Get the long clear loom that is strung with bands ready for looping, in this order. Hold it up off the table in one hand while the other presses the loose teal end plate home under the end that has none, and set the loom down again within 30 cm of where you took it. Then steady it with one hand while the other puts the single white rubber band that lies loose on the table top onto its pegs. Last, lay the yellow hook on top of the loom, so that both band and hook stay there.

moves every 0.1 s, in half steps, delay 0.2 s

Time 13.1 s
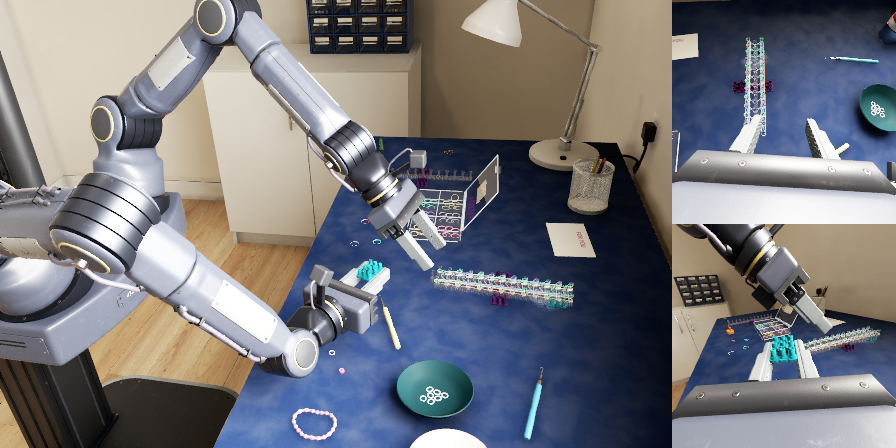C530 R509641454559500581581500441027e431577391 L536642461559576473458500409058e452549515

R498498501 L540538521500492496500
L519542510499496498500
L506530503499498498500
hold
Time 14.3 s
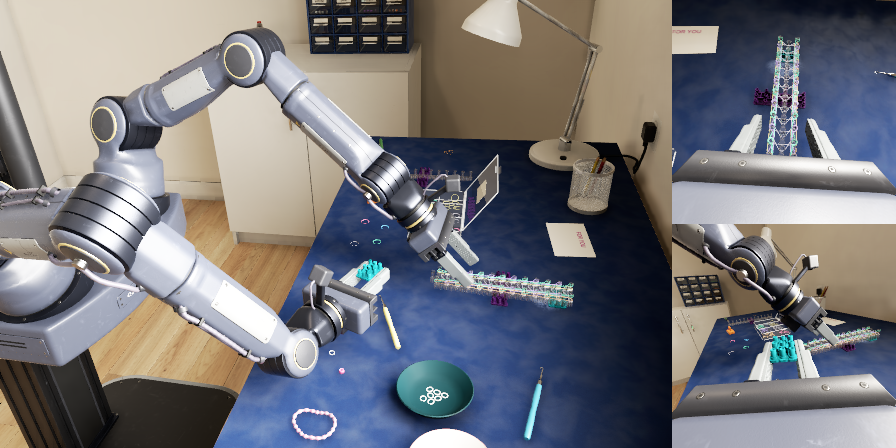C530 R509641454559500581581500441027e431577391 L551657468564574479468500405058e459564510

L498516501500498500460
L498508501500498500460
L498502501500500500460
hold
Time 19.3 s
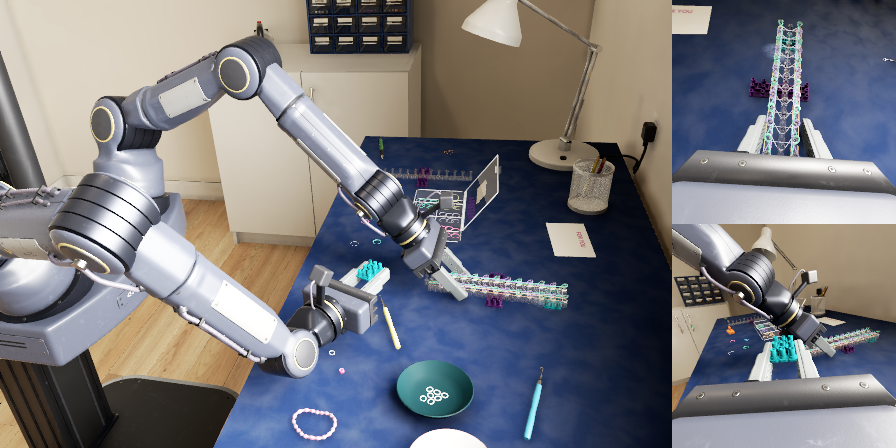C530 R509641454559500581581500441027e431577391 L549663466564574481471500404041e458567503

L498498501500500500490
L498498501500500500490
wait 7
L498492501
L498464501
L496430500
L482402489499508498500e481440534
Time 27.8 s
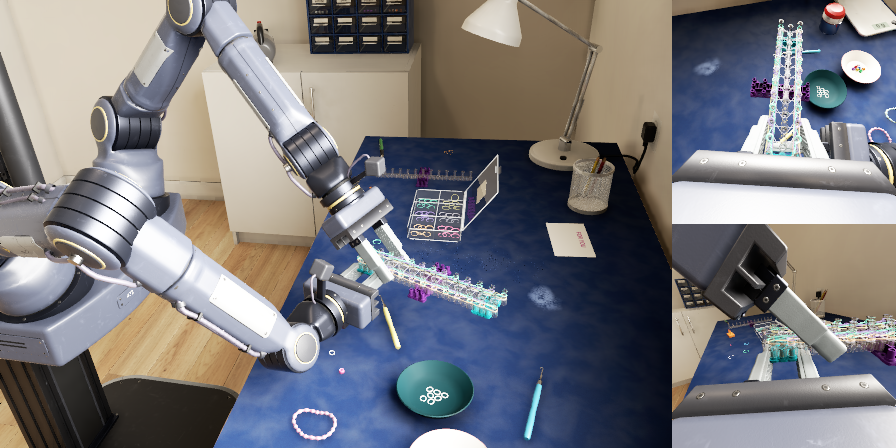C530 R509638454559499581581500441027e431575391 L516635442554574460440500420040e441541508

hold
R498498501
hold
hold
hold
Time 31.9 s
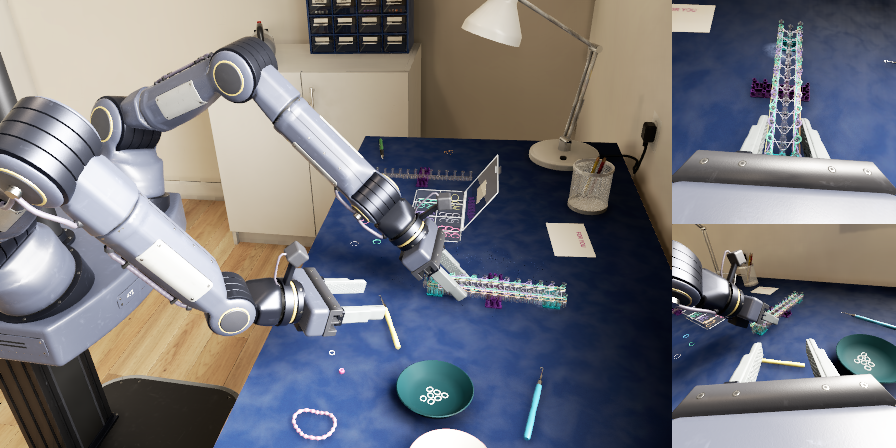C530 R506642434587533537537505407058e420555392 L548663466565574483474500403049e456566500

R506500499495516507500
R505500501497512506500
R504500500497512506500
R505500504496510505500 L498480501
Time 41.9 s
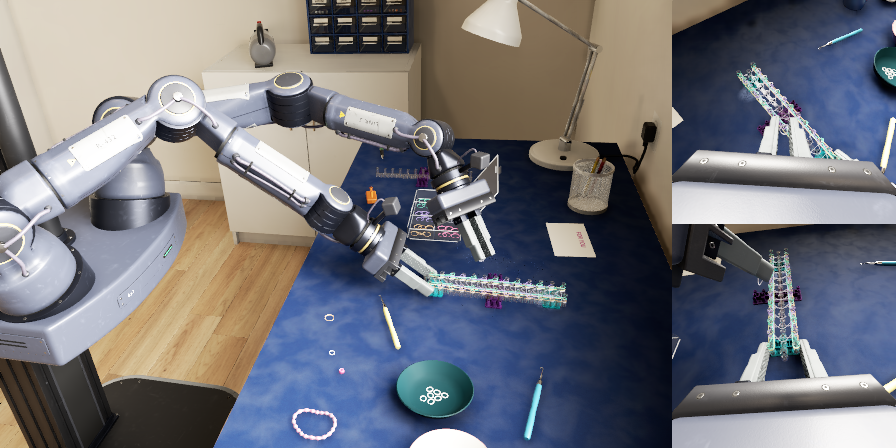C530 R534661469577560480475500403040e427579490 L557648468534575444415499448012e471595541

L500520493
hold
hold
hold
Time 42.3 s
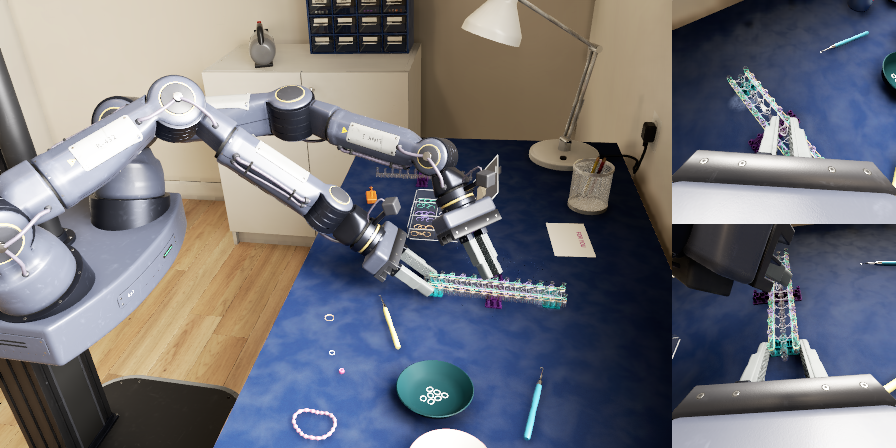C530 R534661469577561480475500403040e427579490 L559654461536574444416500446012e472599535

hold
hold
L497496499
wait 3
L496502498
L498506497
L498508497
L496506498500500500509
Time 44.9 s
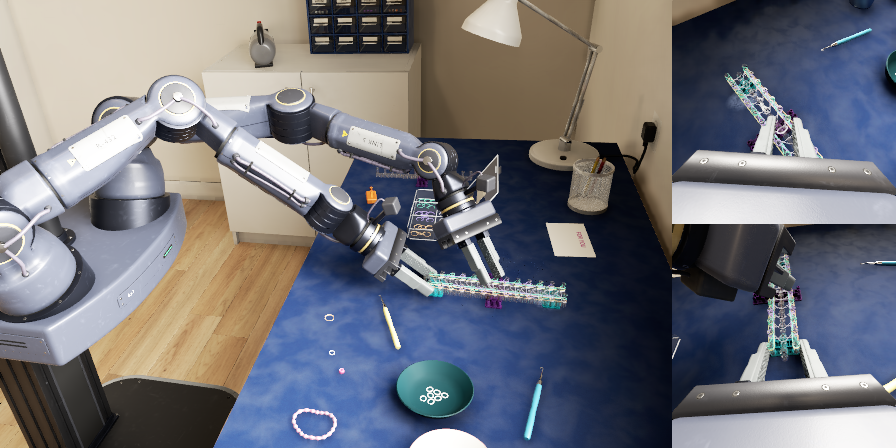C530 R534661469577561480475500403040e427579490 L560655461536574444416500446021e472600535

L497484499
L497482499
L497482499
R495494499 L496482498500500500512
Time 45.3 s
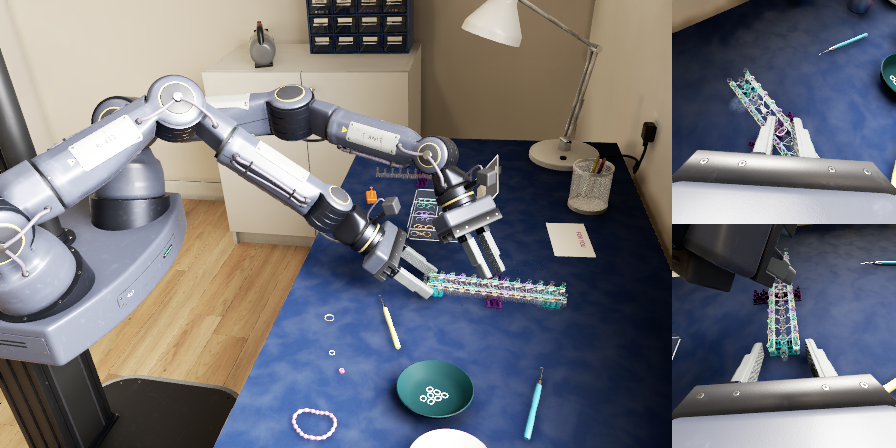C530 R534661469577561480475500403055e427579490 L560652461536574444416500446021e472599535

R480474502 L494482497
R464450502 L488482495
R443432494500498500500 L473478490502502499500e497474515
R430434471501496502500 L459480485502504499500e497466523
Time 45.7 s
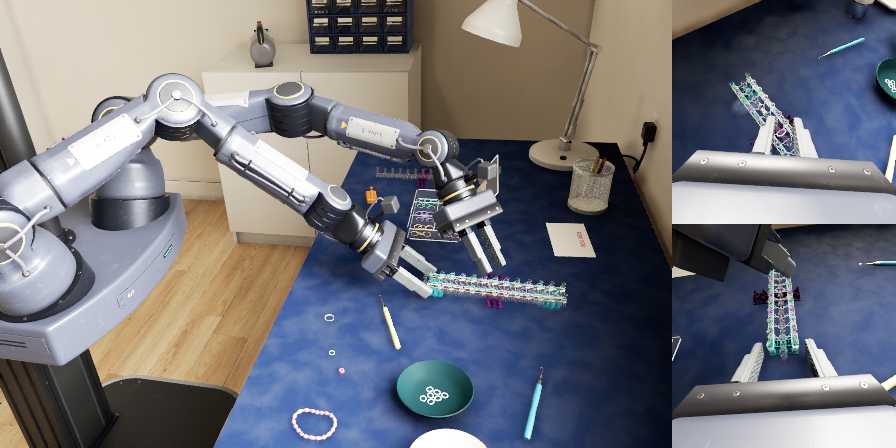C530 R534661469577561480475500403055e426577491 L560650461536574444416500446023e472597535

R421450444500494504500 L437490474500510500500
R419470420501494506500e469458502 L420502465501518502500
R420482410501494506500 L400508454503524501500
R421484407501492506500 L381508446503528501500
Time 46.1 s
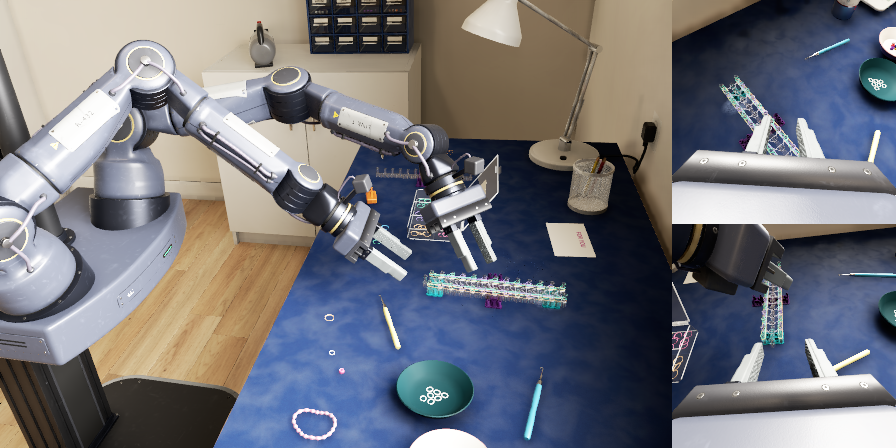C530 R520648464577562482478500403055e416563493 L552646458534574443414500449033e471591540

R418482406501492506500 L373510444503530501500
R420482410502492508500 L382510448503528501500
R422482409502492508500 L399516457504524502500
R422482409500492507500 L422520464501520502500
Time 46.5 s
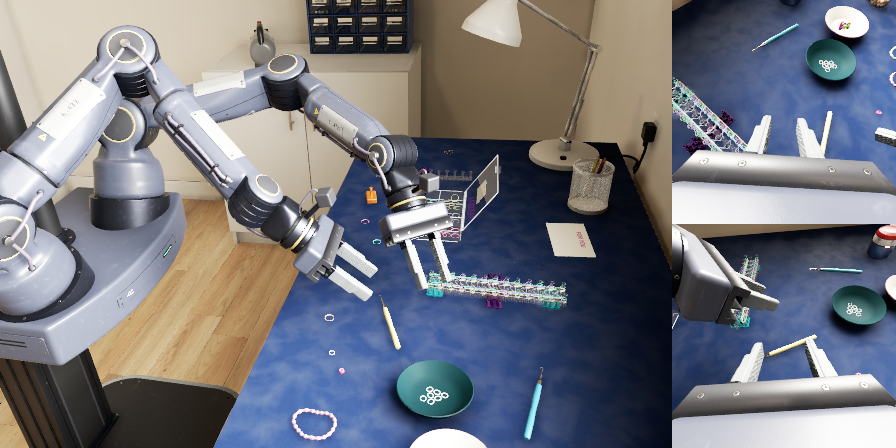C530 R504644446575565487483500401055e412558493 L530648448523576439406501465033e470586545

R424484412500494507500 L450536478501514502500
R432486422501494506500 L476544491
R441488435 L489532497
R457490453499496503500 L497510499
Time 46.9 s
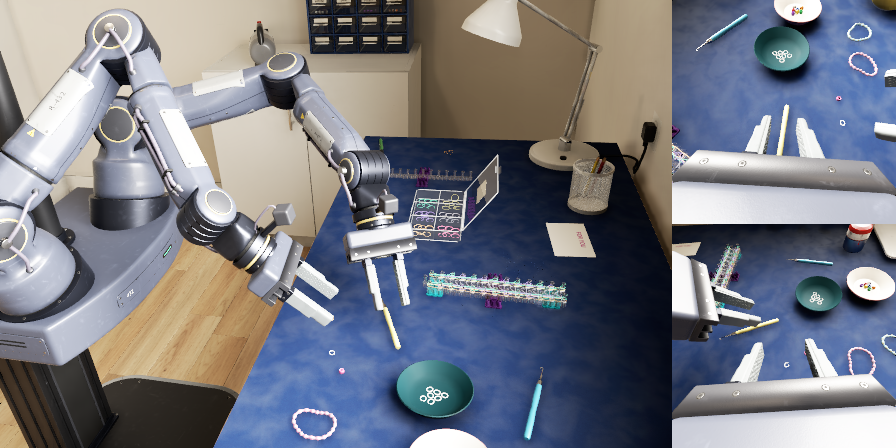C530 R488641428572569491488500401055e414550484 L513653441514577437402500479033e470586544

R476492475 L498500501
hold
hold
hold
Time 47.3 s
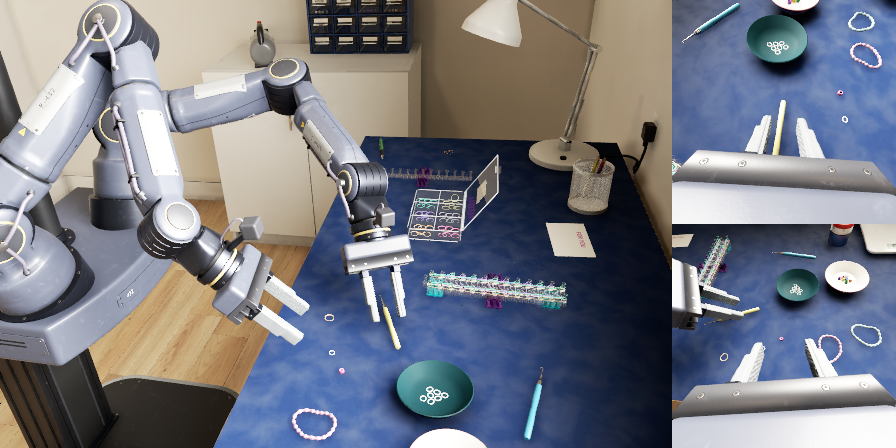C530 R479639418571570493491500400055e416545476 L512657441513577437402500479033e470588544

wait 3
L500498500
R498500501
hold
R498498501
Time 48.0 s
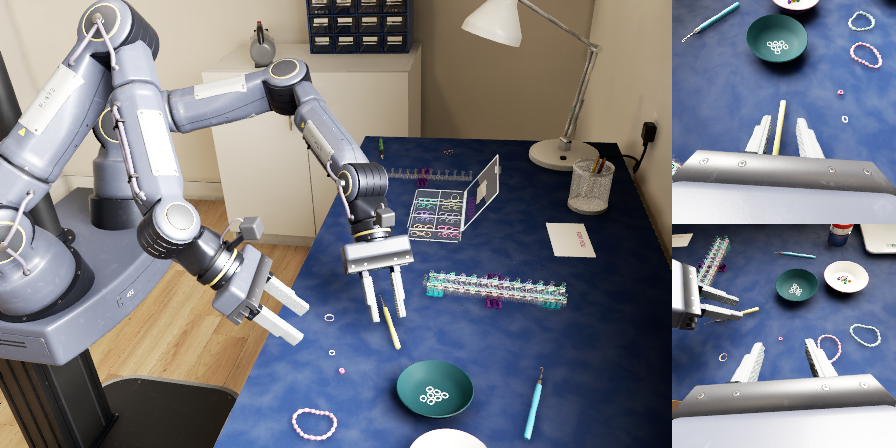C530 R479639418571571493491499400055e416545476 L512657441513577437402500479033e470589544

hold
L500502500500504500500
L500510500500510500500
L501516502500512500500
L501516502499508498500
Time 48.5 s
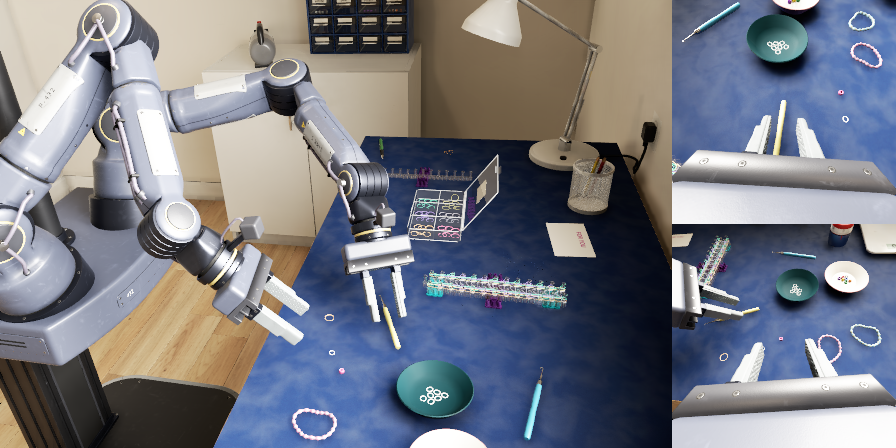C530 R479639418571571493491499400055e416545476 L513657441513577437402500480033e471589544

L500516500499504498500
L499516498
L499512498500500500473
hold
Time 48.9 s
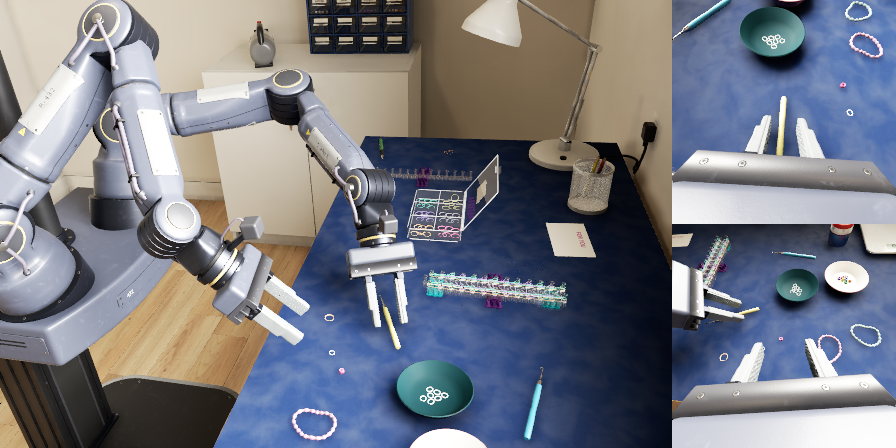C530 R479639418571571493491499400055e416545476 L513661441509577436401500486033e471594544

hold
hold
hold
hold
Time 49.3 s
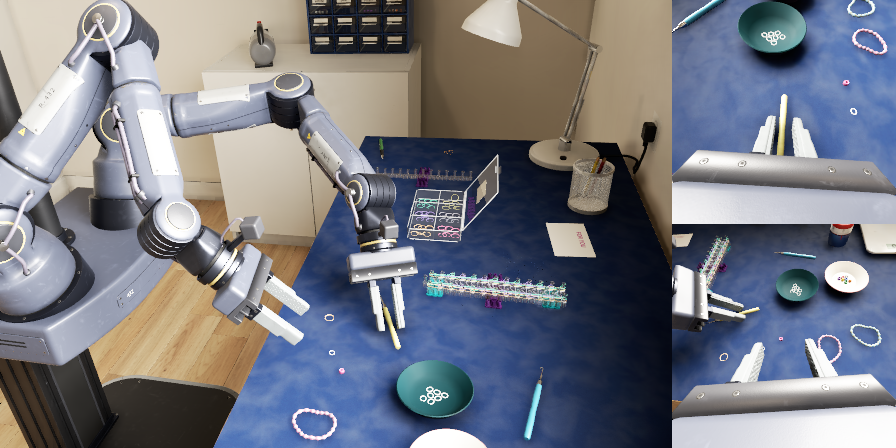C530 R479639418571571493491499400055e416545476 L513663441509576436401500486022e471596544

hold
L498498501500500500497
hold
hold
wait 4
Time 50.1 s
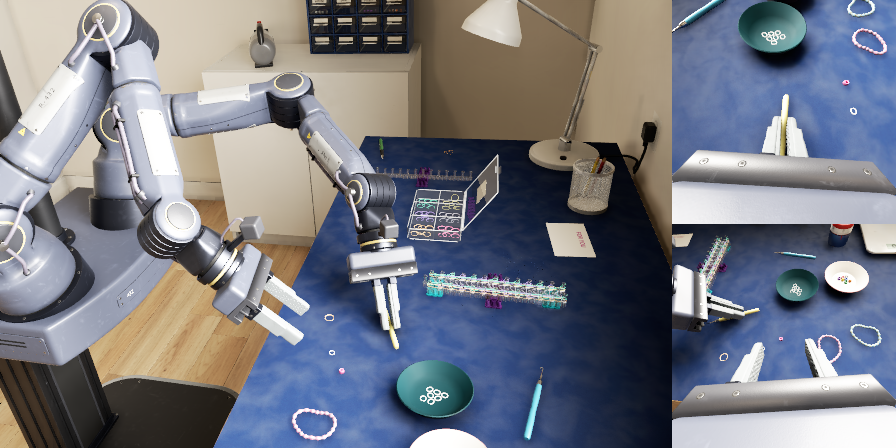C530 R479639418571571493491499400055e416545476 L513663441509577436401500486007e471596544

L497482499
L500454500
L512434509500486500500
L536438526500464500500e488422507
L554454541500446500500e484410500
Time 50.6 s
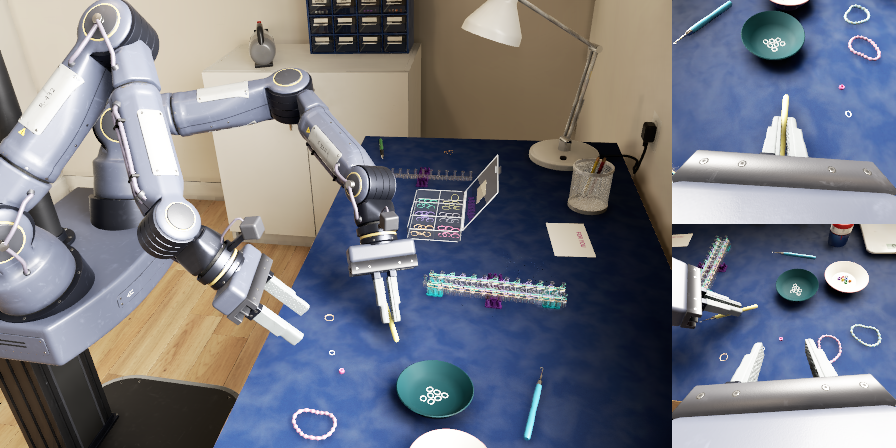C530 R479639418571571493491499400055e416545476 L513657441509576436401500486007e471593544

L562474547500438500500
L561488550500434500500
L560494551500434500500
L560492551500436500500
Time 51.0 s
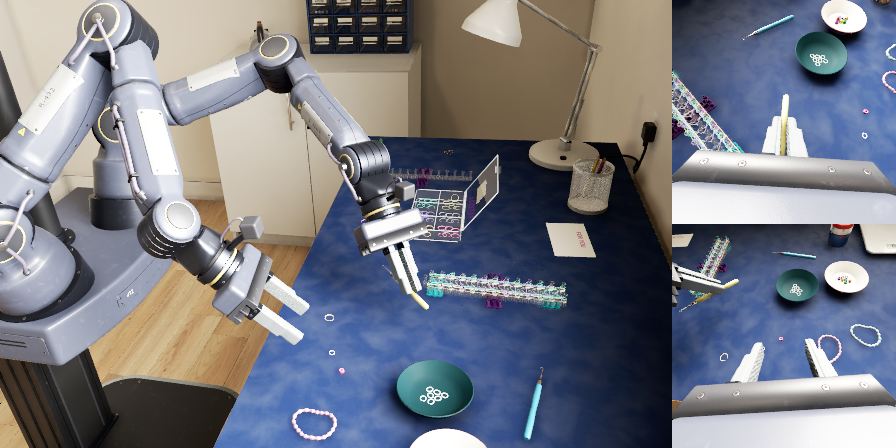C530 R479639418571571493491499400055e416545476 L524650449532577444413500450007e468577544

L561494553500436500500
L556494549500440500500
L546496543500446500500
L537498536502456499500
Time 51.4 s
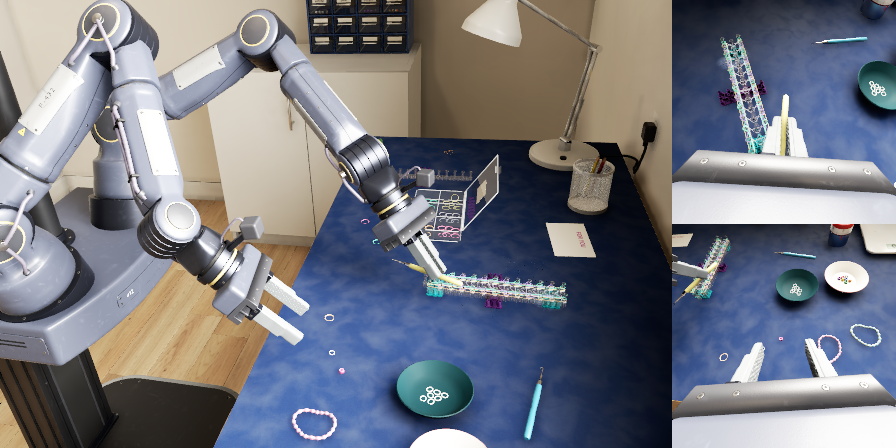C530 R479639418571571493491499400055e416545476 L535649458551577460439500421007e463563533

L530504531502464499500
L520512523500472500500
L510526513500482500500
L504526507
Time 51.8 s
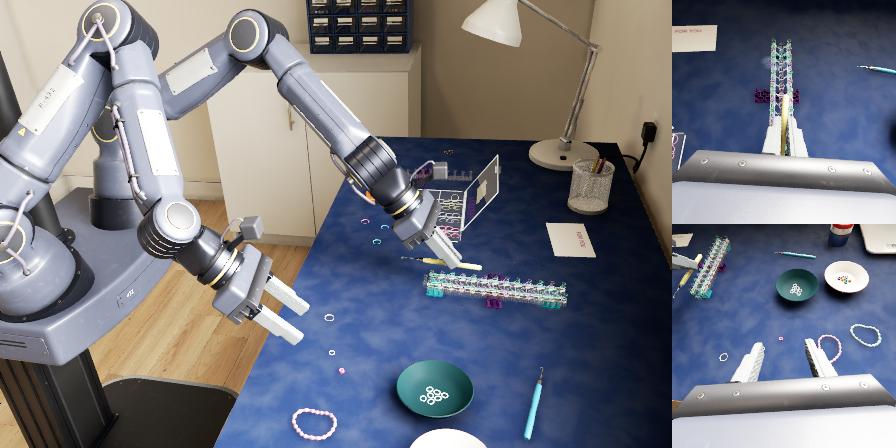C530 R479639418571571493491499400055e416545476 L545649467561577480469500405007e461560523

L501516502
hold
hold
L498502501
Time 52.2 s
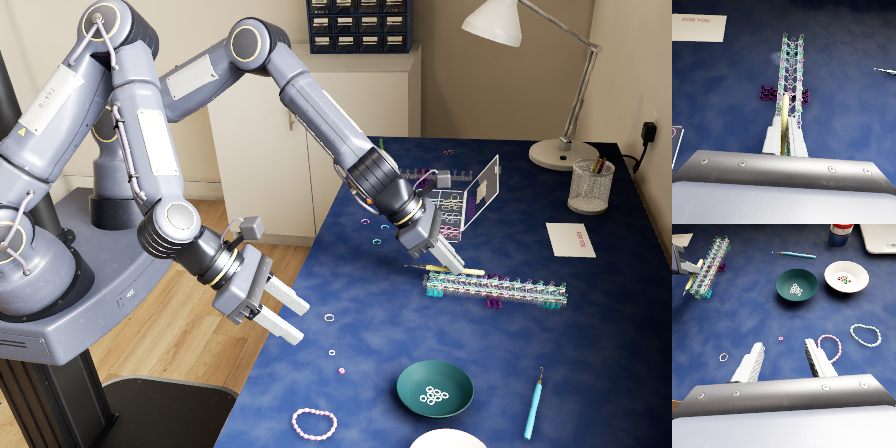C530 R479639418571571493491499400055e416545476 L546653468562577484475500403007e461562520

L498506501
L498510501
L497508499500500500517
hold
L497500499
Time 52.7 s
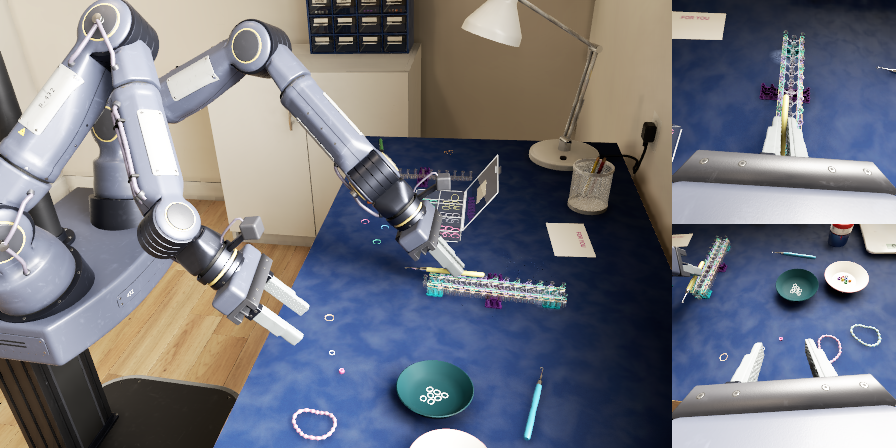C530 R479639418571571493491499400055e416545476 L546655468562577484475500403007e462563519

hold
hold
hold
hold
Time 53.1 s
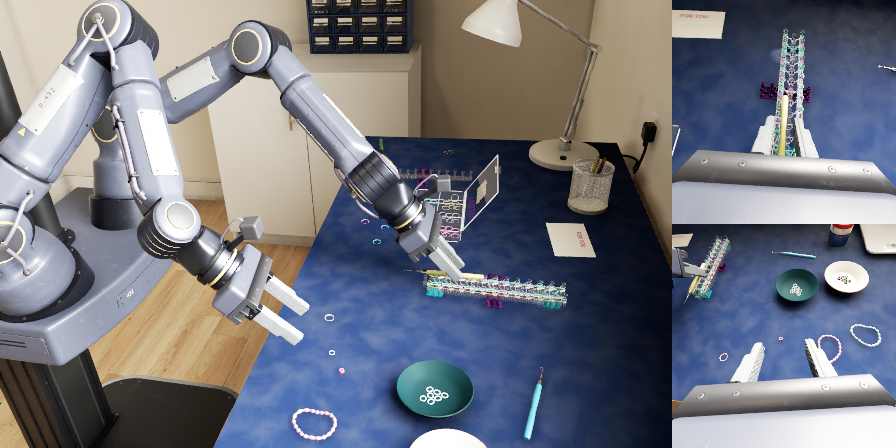C530 R479639418571571493491499400055e416545476 L546655468562577484475500403024e462564519

hold
L498494501
L496470500
L492444502499498498536
L476424507
L457422509500500500500
L444420511
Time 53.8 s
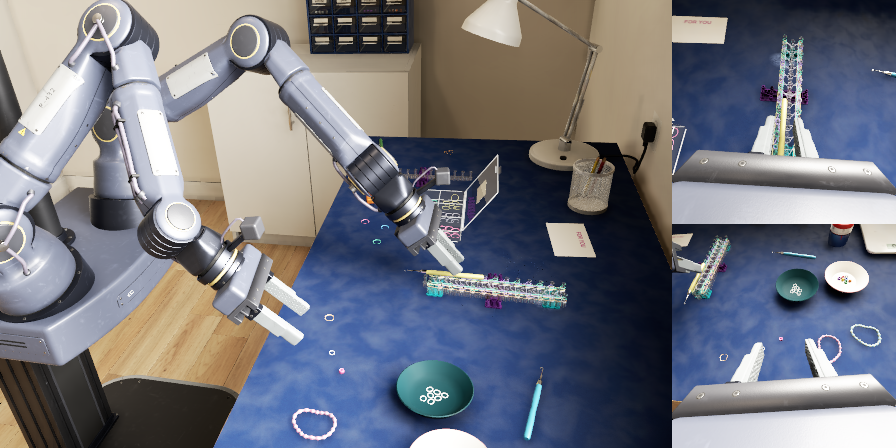C530 R479639418571571493491499400055e416545476 L546650468563576484475500403024e460560521

L443430514
L451444512
L463458508e469464511
L480478505
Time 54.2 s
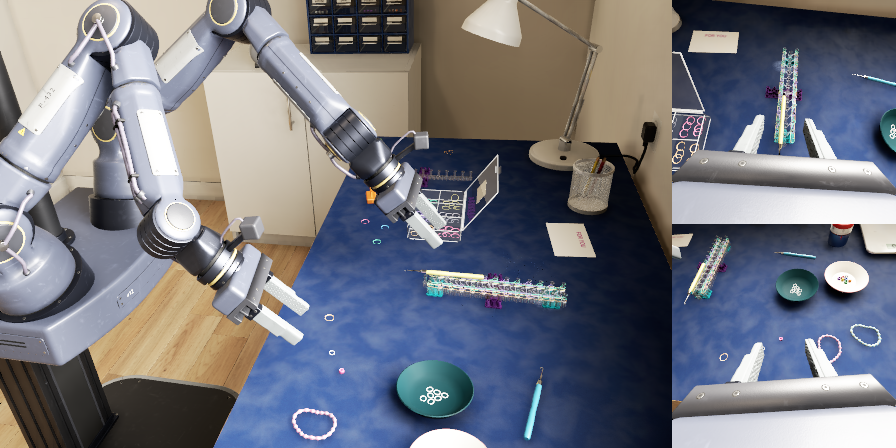C530 R479639418571571493491499400055e416545476 L536635471563576484475500403060e452547526

L492490502
hold
hold
hold
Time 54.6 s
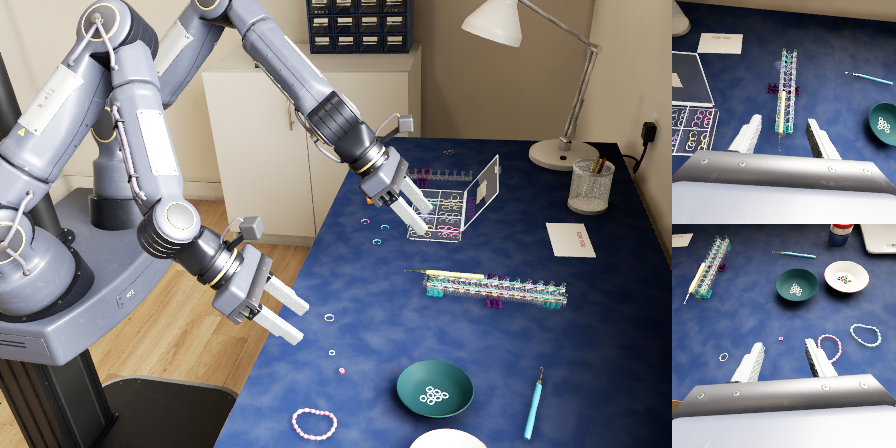C530 R479639418571571493491499400055e416545476 L531629472563576484475500403060e448542528

hold
hold
hold
hold
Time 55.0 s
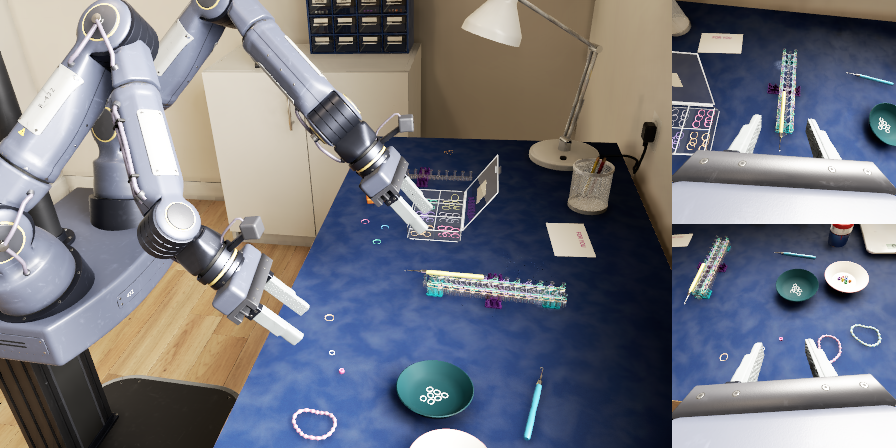C530 R479639418571571493491499400055e416545476 L531629472562576484475500403060e448542528

hold
hold
hold
hold
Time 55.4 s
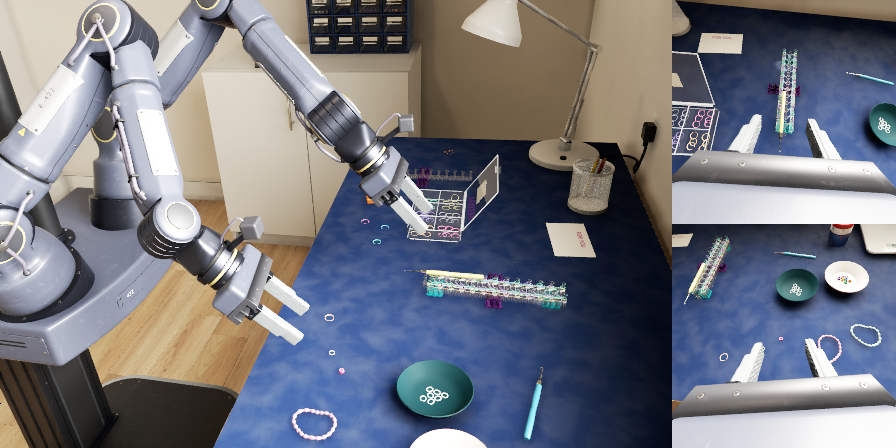C530 R479639418571571493491499400055e416545476 L531629472562576484475500403060e448542528

done
